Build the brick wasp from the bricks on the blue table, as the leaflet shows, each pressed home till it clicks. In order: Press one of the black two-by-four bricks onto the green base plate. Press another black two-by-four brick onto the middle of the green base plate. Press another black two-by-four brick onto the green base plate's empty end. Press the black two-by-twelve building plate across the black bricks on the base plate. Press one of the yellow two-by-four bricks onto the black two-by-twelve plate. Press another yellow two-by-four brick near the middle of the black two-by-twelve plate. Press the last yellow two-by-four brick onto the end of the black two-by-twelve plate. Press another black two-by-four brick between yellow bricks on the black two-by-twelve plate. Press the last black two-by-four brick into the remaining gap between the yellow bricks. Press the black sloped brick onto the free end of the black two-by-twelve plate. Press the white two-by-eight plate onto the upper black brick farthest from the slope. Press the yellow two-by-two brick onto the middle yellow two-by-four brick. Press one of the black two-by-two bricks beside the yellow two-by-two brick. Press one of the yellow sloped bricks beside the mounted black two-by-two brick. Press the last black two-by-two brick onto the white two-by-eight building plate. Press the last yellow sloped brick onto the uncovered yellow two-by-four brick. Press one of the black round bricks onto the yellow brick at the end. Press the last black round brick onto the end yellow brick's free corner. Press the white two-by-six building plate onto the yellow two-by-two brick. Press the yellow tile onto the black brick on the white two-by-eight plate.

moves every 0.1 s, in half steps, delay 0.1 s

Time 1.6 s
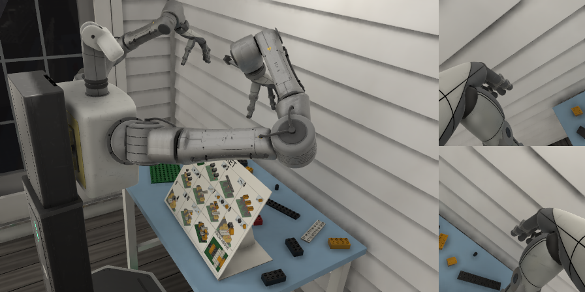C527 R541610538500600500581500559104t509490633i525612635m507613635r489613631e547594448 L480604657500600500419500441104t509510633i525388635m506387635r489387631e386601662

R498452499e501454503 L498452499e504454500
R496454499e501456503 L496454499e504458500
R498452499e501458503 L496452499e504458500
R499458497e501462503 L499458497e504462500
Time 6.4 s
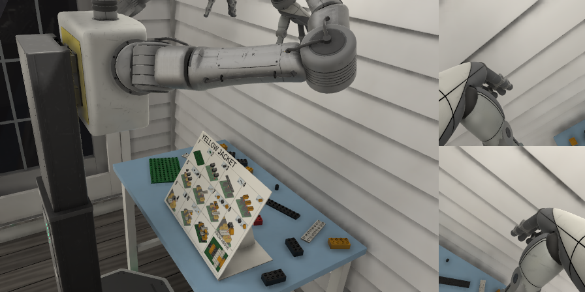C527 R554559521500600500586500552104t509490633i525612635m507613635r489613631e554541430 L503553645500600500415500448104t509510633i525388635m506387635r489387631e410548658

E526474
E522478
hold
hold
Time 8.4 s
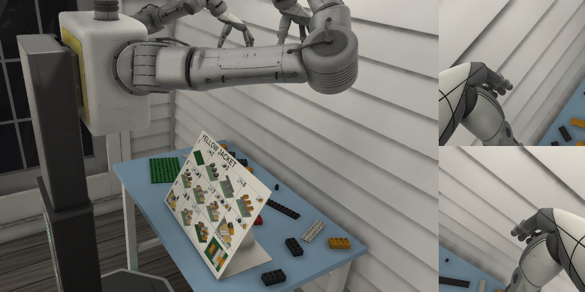C527 R555559521500600500586500552104t509490633i525612635m507613635r489613631e554541430 L518582606500600503401500487104t509510633i525388635m506387635r489387631e430565656

L528562412501534498500
L528564410501536498500
L528564410501536498500
L528564412501536498500
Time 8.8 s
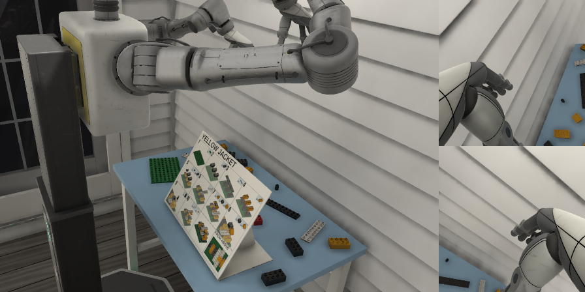C527 R555559521500600500586500552104t509490633i525612635m507613635r489613631e554541430 L525595587501600504401501512104t509510633i525388635m506387635r489387631e441575651

L528564412501536498500
L528564412501536498500
L529564413501536498500
L529564414501536498500
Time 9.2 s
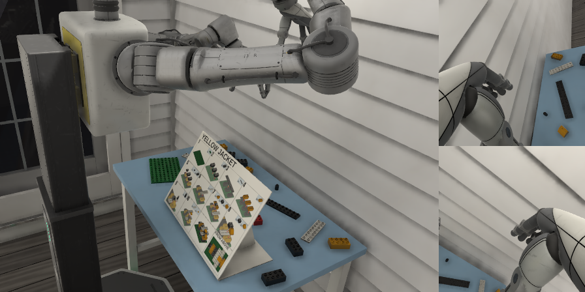C527 R555559521500600500586500552104t509490633i525612635m507613635r489613631e554541430 L531609569503600505407501537104t509510633i525388635m506387635r489387631e452585643

L527564414501536498500
L528564412500536496500
L529564413500534496500
L529564414499534497500
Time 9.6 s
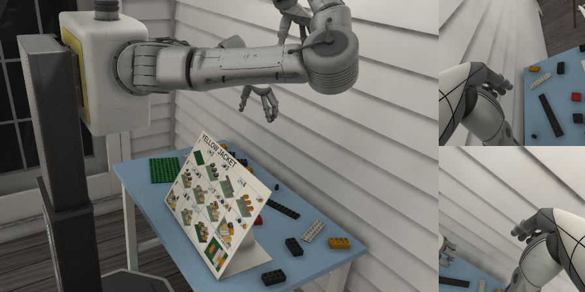C527 R555559521500600500586500552104t509490633i525612635m507613635r489613631e554541430 L538622551505600505420501560104t509510633i525388635m506387635r489387631e462593633

L529562414501532498500
L529562414499532497500
L529564414500530496500
L529564414500528496500
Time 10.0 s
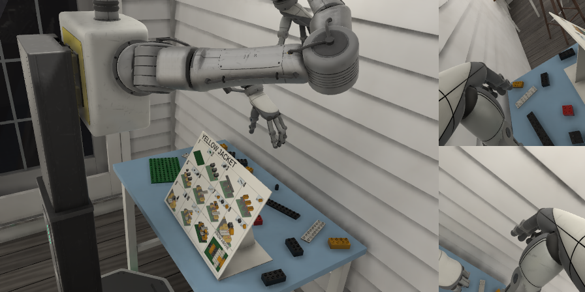C527 R555559521500600500586500552104t509490633i525612635m507613635r489613631e554541430 L544636533507600504436502577104t509510633i525388635m506387635r489387631e471599621

L528562416499526497500
L527558423499524497500
L524552432499518497500
L520544441499514497500
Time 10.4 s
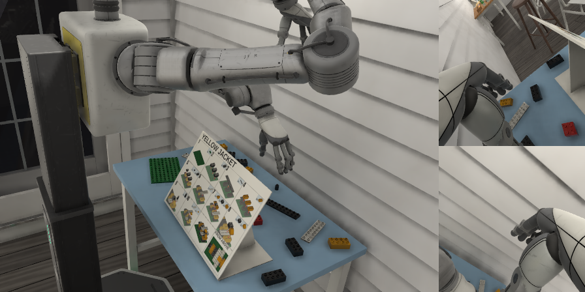C527 R555559521500600500586500552104t509490633i525612635m507613635r489613631e554541430 L550649515509600503451502587104t509510633i525388635m506387635r489387631e479603606

L517534453499512497500
L512526466501508498500
L505512483
L500504496
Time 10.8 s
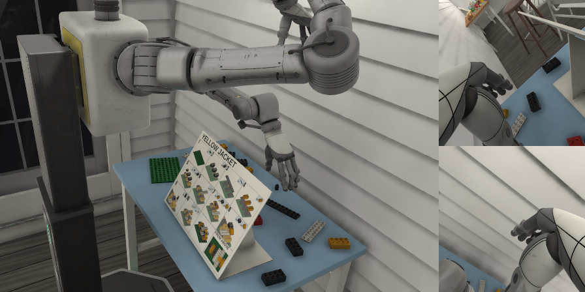C527 R555559521500600500586500552104t509490633i525612635m507613635r489613631e554541431 L554656506509600502458502591104t509510633i525388635m506387635r489387631e483604596

L497498501498500499500
hold
hold
hold
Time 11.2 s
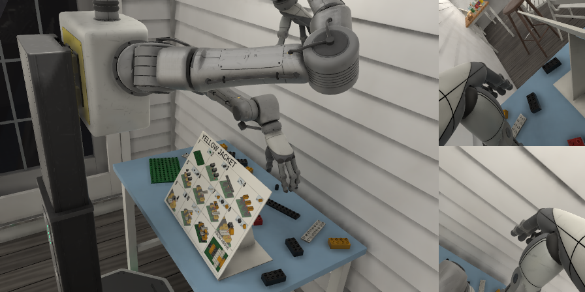C527 R555559521500600500586500552104t509490633i525612635m507613635r489613631e554541431 L554656506510600502458503591104t509510633i525388635m506387635r489387631e483605595

hold
hold
L496496500
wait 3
Lm500501500
Li497500500m499516499r500509501
Li494500500m498543486r499540495
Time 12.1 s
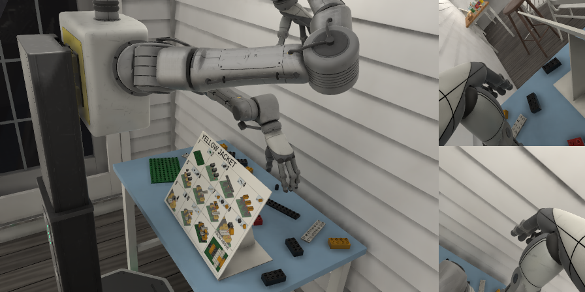C527 R555559521500600500586500552104t509490633i525612635m507613635r489613631e554541431 L554656506510600502458503591104t509510633i525388635m506388635r489387631e483605595

Li493500500m500558462r500566467
Li495500500m501545450r500555446
Li497500500m502520462r502526452
Lr501503474
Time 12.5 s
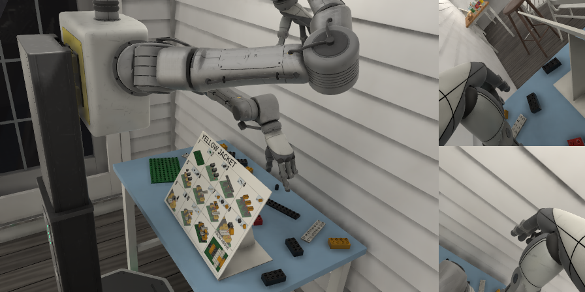C527 R555559521500600500586500552104t509490633i525612635m507613635r489613631e554541431 L554656506510600502458503591076t509510633i518388634m506448599r488453599e483605595

Lm500501494r501500491
Lr500500495
L493504508t501495501i500503501m500500499
L480514522498500504500t501493501i500505501
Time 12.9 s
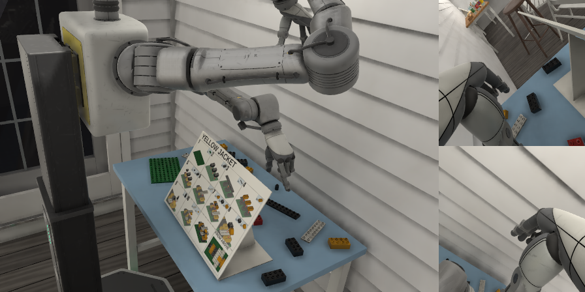C527 R555559521500600500586500552104t509490633i525612635m507613635r489613631e554541431 L554656506510600502458503591073t509510633i516389635m506453580r489457573e483605595

L467526538497498507500
L456536553495498511500t501496500i500504500
L447544565494496515500t501497500i500504500
L442552573492496519500t500499500i500502500
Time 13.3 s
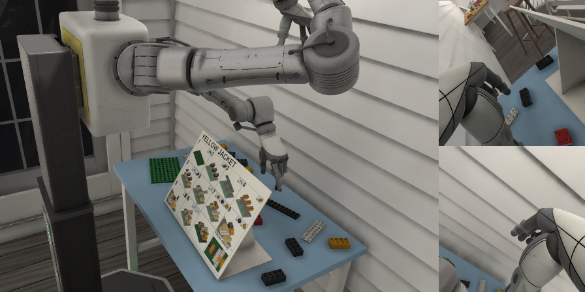C527 R555559521500600500586500552104t509490633i525612635m507613635r489613631e554541431 L548661512505600500457502590063t510503634i516395636m506453580r489457571e478608602

L441554575492494520500t500491501i500508501m500500499r500500499e452514558
L440554577491494522500t500500499i500500499m501500500r501500500
L440554577491494522500t500497500i500503500r501500500
L442554573492496520500t500486500i500514500m500500498r500500498
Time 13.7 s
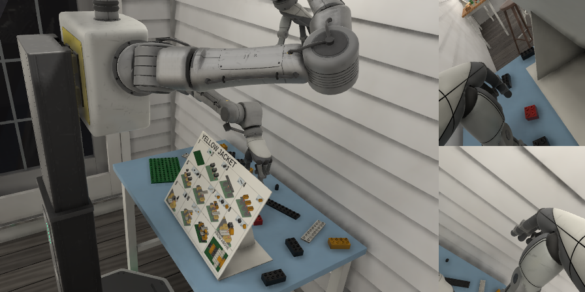C527 R555559521500600500586500552104t509490633i525612635m507613635r489613631e554541430 L536672527492599494453502588053t511497635i517401636m507453580r489457571e467612614

L447550567493496517500t500501500i500498500m499500500r499500500
L452544558495498513500i500494499
L463538543496498509500r500500502
L478534528
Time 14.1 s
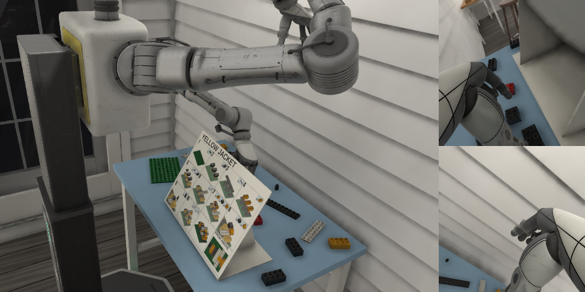C527 R555559521500600500586500552104t509490633i525612635m507613635r489613631e554541430 L525682541481597488450501587053t511496634i516401636m506453579r489457570e457615622

L488528513500500504500
L496516505
L497504501
hold
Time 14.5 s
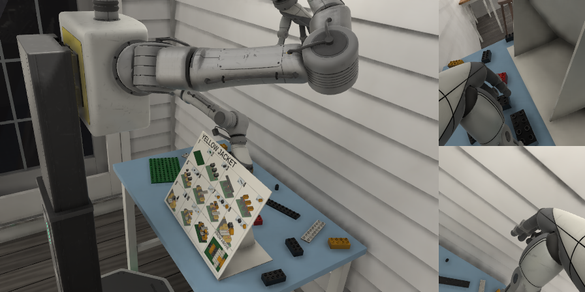C527 R555559521500600500586500552104t509490633i525612635m507613635r489613631e554541430 L522688544477597487450500587057t510499634i516398635m506453580r489457572e454617623

hold
hold
L497514501t501497500i500505500
L496532500t501496500i500506500
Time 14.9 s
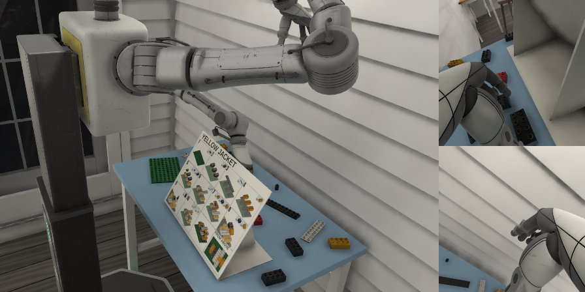C527 R555559521500600500586500552104t509490633i525612635m507613635r489613631e554541430 L522689545477597487450500587057t510499634i516399635m506453580r489457572e454617623

L496544500t501496500i500506500
L496542498t501496500i500506500
L496534500t501496500i500506500
L497524501t501496500i500506500
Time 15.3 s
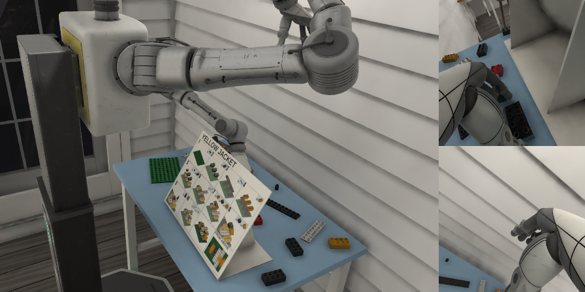C527 R555559521500600500586500552104t509490633i525612635m507613635r489613631e554541430 L522697545477596487450500587048t511494634i516407635m506453580r489457572e453620620

L497512501t501496500i500506500
Lt501496500i500505500
Lt501496500i500505500
Lt500494500i500507500r500500499
Lt501479498i502521497m501500497r500500497
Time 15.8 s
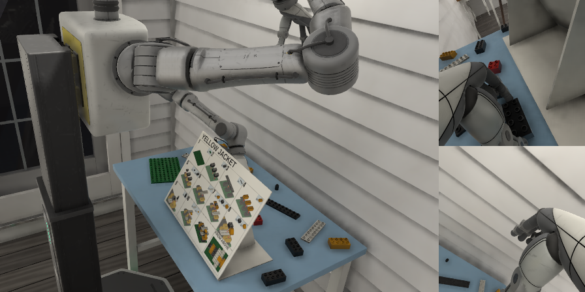C527 R555559521500600500586500552104t509490633i525612635m507613635r489613631e554541430 L521700545477597487450500587041t512490634i516413635m506453580r489457572e453622619

L498496499t503465494i504534492
L497478501500498500500t503461492i504537490m500500497r500500497
L492460503500496500500t503460491i503538489m500500497r500500497
L474454522501488498500t503460491i503538489m500500497r500500497
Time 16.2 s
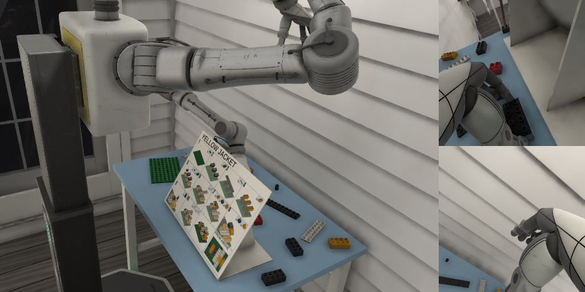C527 R555559521500600500586500552104t509490633i525612635m507613635r489613631e554541430 L521697545477597487449500586038t512489634i517416635m507453576r489457568e453621619

L451460540500480500500t503460491m500500497r500500497
R495498502 L431472558498472499500t503460491m500500497r500499497
L421484565498466499500t503460491m500500497r500499497
L419494566500462500500t503460491m500500497r500499497
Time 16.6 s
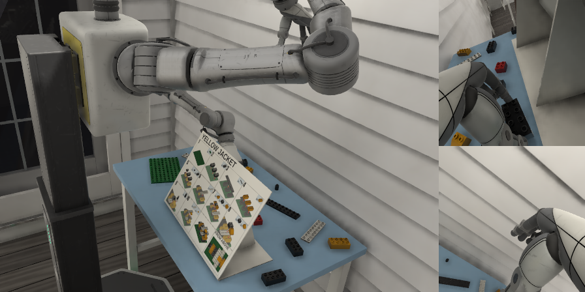C527 R555559521500600500585500552104t509490633i525612635m507613635r489613631e554541430 L512690553481597484436500577038t512488634i514415635m507453572r489456564e441620630

L420498562499462502500t503460491m500500497
L426500558499462502500t502460491m500499497r500499498
L429500557500462500500t502460491
L430500555500462500500t502460491i507538489r500498499
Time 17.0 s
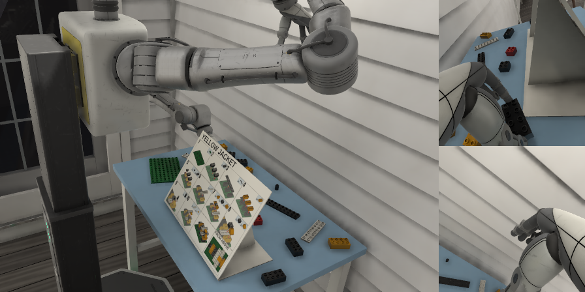C527 R555559521500600500586500552104t509490633i525612635m507613635r489613631e554541430 L497689565485597479418500557038t512488634i514415635m507452569r489455561e415622637

L430502555500462500500t502460491
L432502554500462500500t501460490
L432502554500462500500t501460490
L430500554500462500500t502461491
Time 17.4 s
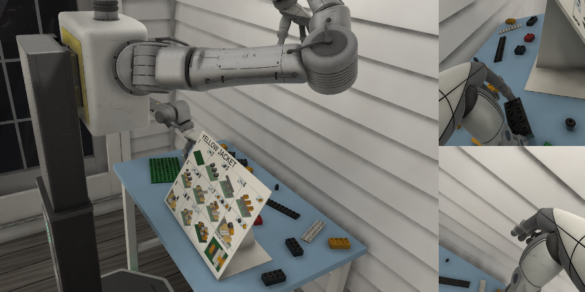C527 R555559521500600500586500552104t509490633i525612635m507613635r489613631e554541430 L483689577492597475406500533038t512488634i521415636m507452568r489453560e389623636

L428500555502462501500t502461491
L427502557502462501500t502461491
L426502560500462500500t503461491
L423502561500462500500t503461491
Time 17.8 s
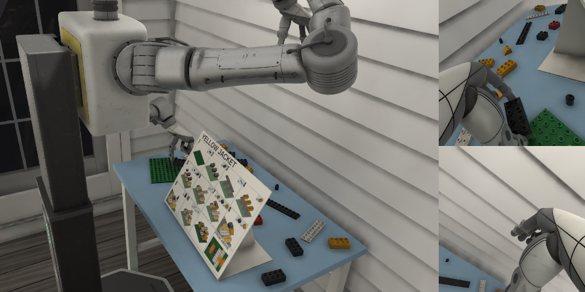C527 R555559521500600500586500552104t509490633i525612635m507613635r489613631e554541430 L470689588498597474400500507038t512488634i521415636m507452568r489453560e366621631

L424504559502466501500t503461491
L430510554502472501500t504461491
L442514547502478501500t504461491
L461522532500484500500t504461491
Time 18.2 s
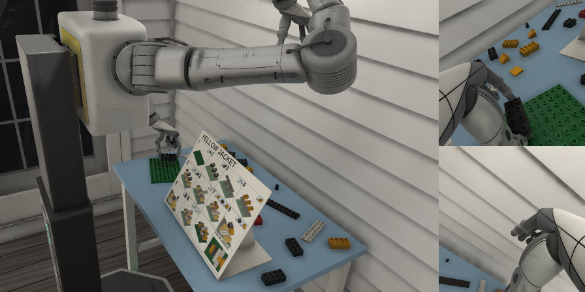C527 R555559521500600500586500552104t509490633i525612635m507613635r489613631e554541430 L455690600504597474401500485038t512488634i521415636m507452568r489453560e347615623

L479526515t505461491
L491520505502496501500t505461491
L497510501t505461491
Lt506461491
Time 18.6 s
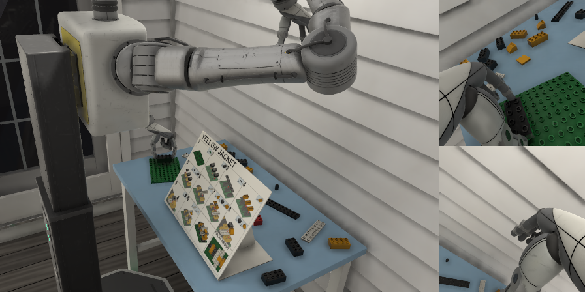C527 R555559521500600500586500552104t509490633i525612635m507613635r489613631e554541430 L452695603505597475402500479038t512488634i521415636m507452568r489453560e342615619

Lt506461491
L499498497
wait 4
L501500498
hold
Lt508460491
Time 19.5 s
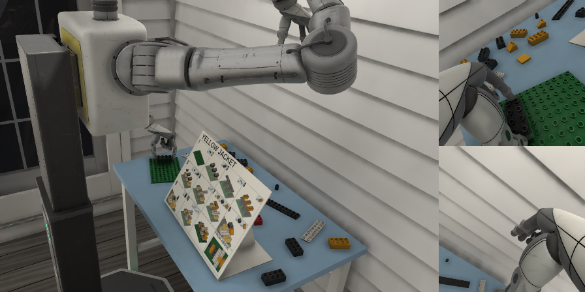C527 R555559521500600500586500552104t509490633i525612635m507613635r489613631e554541430 L452695603505597475402500479038t512488634i521415636m507452568r489453560e342616618

L499498497t509460491
Lt509460491
L498500499500496500500t509460491
L498504506502490501500t510460491
L497506507502488501500t510460491
L497506503t510460491i500539488
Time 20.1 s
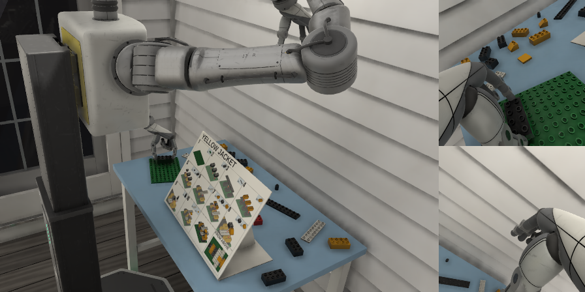C527 R555559521500600500586500552104t509490633i525612635m507613635r489613631e554541430 L452695604506597475403500476038t512488634i521415636m507452568r489453560e342617616

L498506499t511460491
L498506499t511460491i501538488
L498504499t511460491
L496502498t511460491
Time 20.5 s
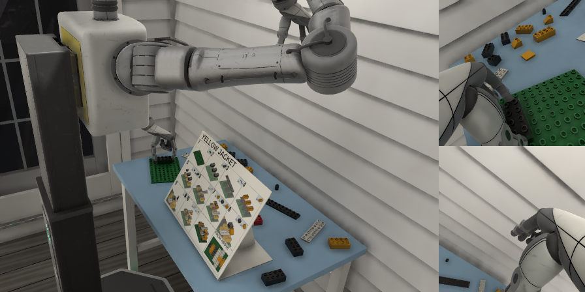C527 R555559521500600500586500552104t509490633i525612635m507613635r489613631e554541430 L452697604506597476404500473038t512488634i517415635m507452568r489453560e341619614

Lt511460491
L497502497t511460491
L499504497t511460491
L498506499t511460491
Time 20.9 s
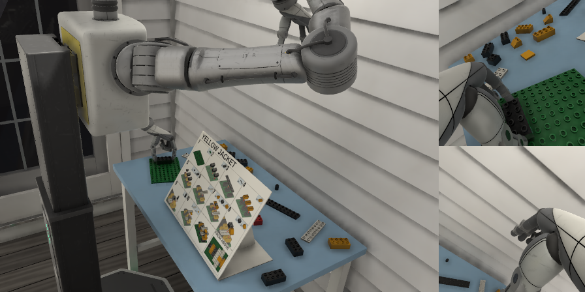C527 R555559521500600500586500552104t509490633i525612635m507613635r489613631e554541430 L451697604506597476404500473038t512488634i517415635m507452568r489453560e341619614

L498516499t511460491
L498532499t511460491
L498536499t504460491
L496534498t503460491
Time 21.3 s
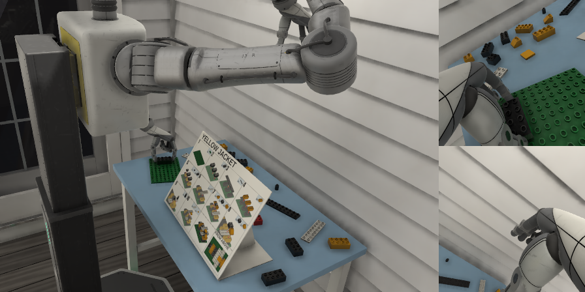C527 R554559521500600500586500552104t509490633i525612635m507613635r489613631e554541430 L452699604507597476404500473039t512489634i518416635m507452568r489453560e342620614

L496520500t504459491
L496508500t504459491
L496504500501498498500t504459491
L496504498t504459491
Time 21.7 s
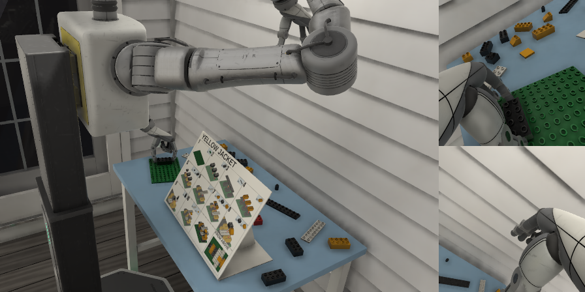C527 R555559521500600500586500552104t509490633i525612635m507613635r489613631e554541430 L452699604506597476404499473039t512489634i518417635m507452568r489453560e342620614

Lt504459491
L496504498t504459491
Lt504459491
L496502498t501479498i501519497
L496500498t500501500i500501500
L498496499i500499500
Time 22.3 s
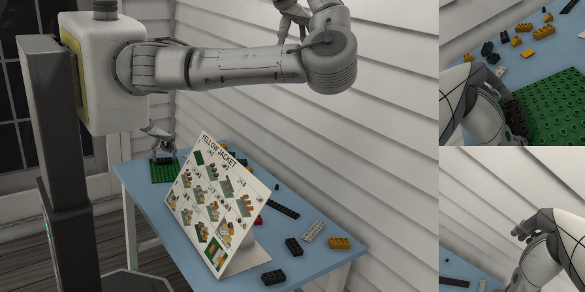C527 R555559521500600500586500552104t509490633i525612635m507613635r489613631e554541430 L452699604507597476404500473039t512489634i518416635m507452568r489453560e341620613

L498496499
L498484499t500499500
L501466498t500501500i500499500
L515452500502502501500t499504500i500496500m500500501
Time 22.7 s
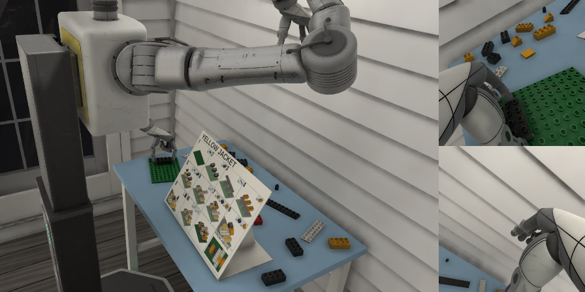C527 R555559521500600500586500552104t509490633i525612635m507613635r489613631e554541430 L451698604507597476404500473043t512492634i518414635m507452568r489453560e341620613

L540450501504502502500t499506500i499489500m500501506r500502505
L568458504506504502500t499507500i499487500r500503507
L591470505506504500500t499506500i499489500m500500507r500503507e585532541
L604482506508506501500t499503500m500500506r500501506
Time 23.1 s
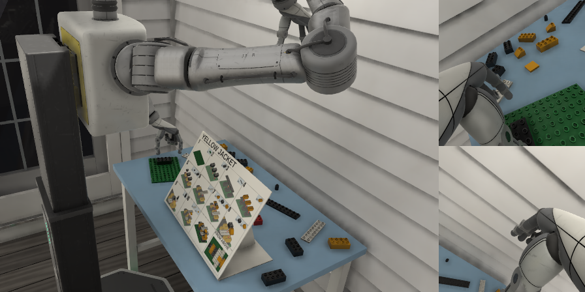C527 R555559521500600500586500552104t509490633i525612635m507613635r489613631e554541430 L459689605505598478403500474053t511498634i517404635m507453573r489455565e346620619

L608490505510506502500t500501500m500500505
L608492505510508502500t500499500
L608492505511508500500m500500502r500500501
L605494507511508500500
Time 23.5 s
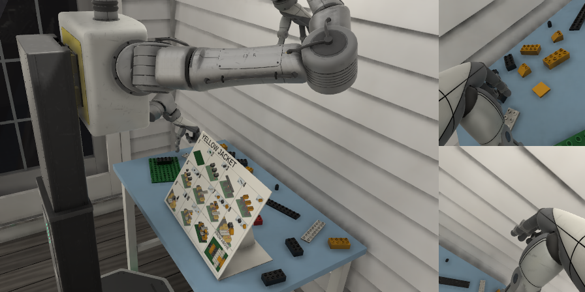C527 R555559521500600500586500552104t509490633i525612635m507613635r489613631e554541431 L481686606503599484402500478059t510501634i517398635m507453579r489456571e368628625

L606496505510506502500
L607494507513506501500
L607494507511506500500
L604494506511506500500
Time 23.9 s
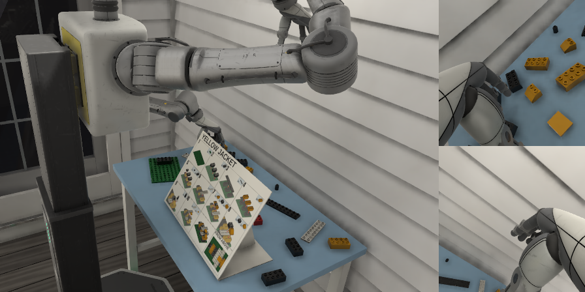C527 R555559521500600500586500552104t509490633i525612635m507613635r489613631e554541430 L503686608501600492401500483058t510500634i517398635m507453580r489456571e391633628

L599496506509506499500
L588496506509504499500
L578498506506504500500
L558504502
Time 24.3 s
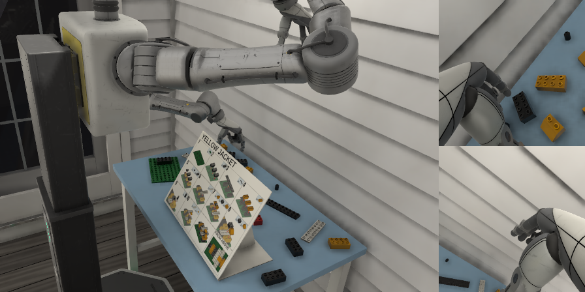C527 R555559521500600500586500552104t509490633i525612635m507613635r489613631e554541430 L524685610500600498401500487058t510500634i517398635m507453580r489456571e412633627

L534514501
L514516502501500498500
L504510502
hold
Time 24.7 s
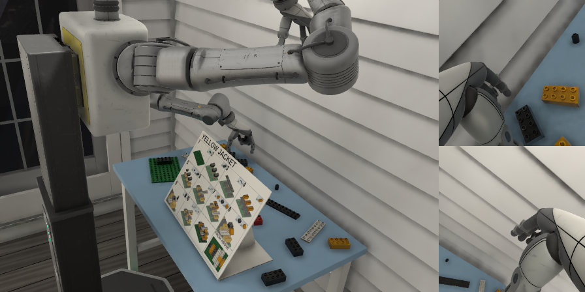C527 R555559521500600500586500552104t509490633i525612635m507613635r489613631e554541430 L533688611499600499401499489058t510500634i517398635m507453580r489456571e421633625

L498500499501500498500
hold
hold
hold
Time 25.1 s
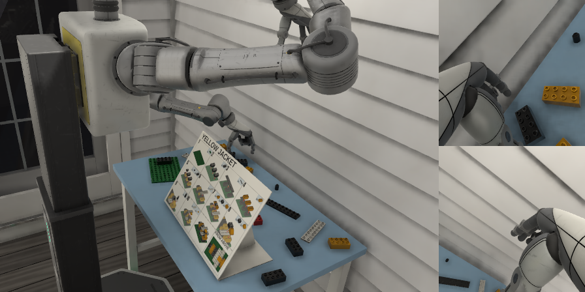C527 R555559521500600500586500552104t509490633i525612635m507613635r489613631e554541430 L533688611500600500401500489058t510500634i517398635m507453580r489456571e421634624

hold
hold
L496498500
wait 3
L498516499t501497500i500504500e507498499
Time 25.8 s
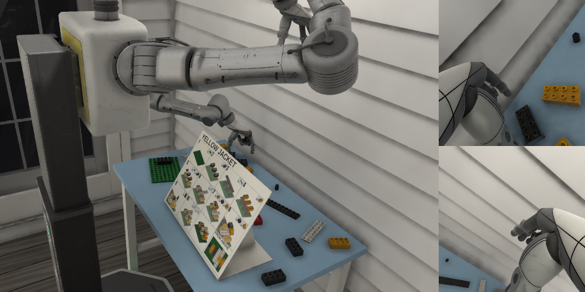C527 R555559521500600500586500552104t509490633i525612635m507613635r489613631e554541430 L533688611500600500401500489058t510500634i517398635m507453580r489456571e421634624

L500532500t501495500i500505500
L498542499t501495500i500505500
L498542499t501495500i500505500
L498536499t501495500i500505500
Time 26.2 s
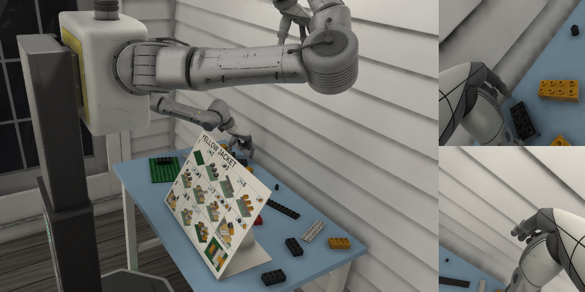C527 R555559521500600500586500552104t509490633i525612635m507613635r489613631e554541430 L533695611500600500401500489051t511495634i517404635m507453580r489456571e421634623

L498524499t501495500i500505500
L498512499t501495500i500505500
Lt501496500i500505500
Lt501496500i500505500
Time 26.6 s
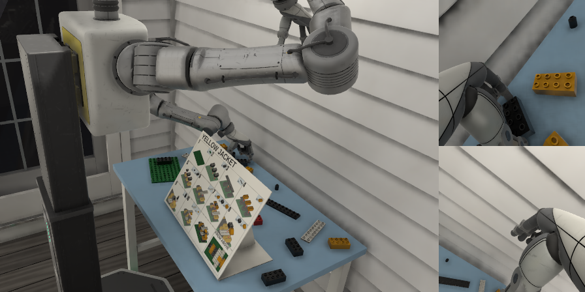C527 R555559521500600500586500552104t509490633i525612635m507613635r489613631e554541430 L533700611500600500401500489041t512489634i517410635m507453580r489456571e421636621

Lt500501500i500501500
Lt501486499i501514499m500500498r500500499
L498496499t502471496i502528495m500500496r500500497
L496478498t503460491i503538490
L492460499t503462491i504537490m500500497r500500497
L469454492t503461490i505538489m500500497r500500497
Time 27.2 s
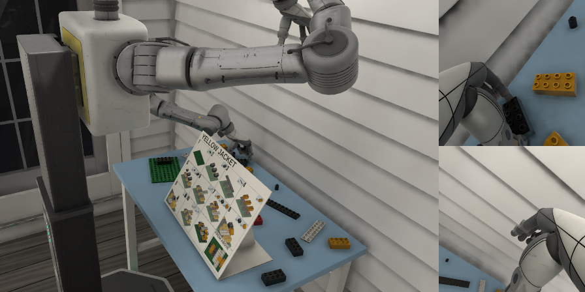C527 R555559521500600500586500552104t509490633i525612635m507613635r489613631e554541430 L533699611500600500401500489037t512487634i516413635m507453577r489456569e421636621

L441460485500498500500t503461490m500500497r500500497
L415472476t503462490i503539489m500500497r500500497
L399482472499496502500t503462490m500500497r500499497
L394492469499496502500t503461490m500500497r500499497e411508500
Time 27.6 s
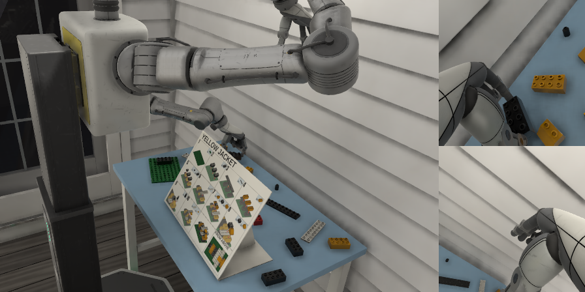C527 R555559521500600500586500552104t509490633i525612635m507613635r489613631e554541430 L523690608501600500401501488037t513486634i517413635m507453573r489456565e411636624

L394498469499496502500t503461490m500500497r500499497e409506495
L392502469499496502500t503461490m500500497r500499498e408504488
L393500467500494500500t503461490m500499498e405500483
L393500467500494500500t502461490m500499498r500498499e405496478
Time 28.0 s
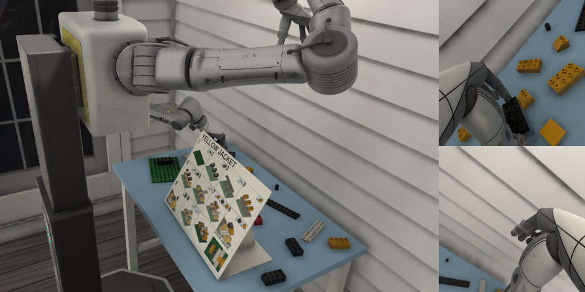C527 R555559521500600500586500552104t509490633i525612635m507613635r489613631e554541430 L502689602500600500401500485037t513486634i515413635m507452569r489455561e392638622

L392500469499494502500t502461490
L392500469499496502500t502461490
L394502469499496502500t502461490
L398502469500496500500t502461490
